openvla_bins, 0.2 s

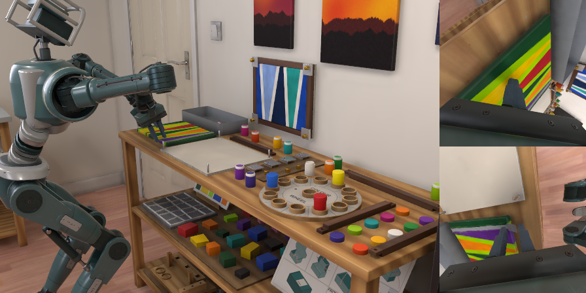R -235 -38 1856, 31 84 44, -78 49 -38, 24. L -275 -98 2092, 64 76 7, 73 -58 -37, 0. Base. Camera 541, -3 -96 -29

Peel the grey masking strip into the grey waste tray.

128 130 129 128 128 128 1 128 128 128 128 128 128 0 128 128 128
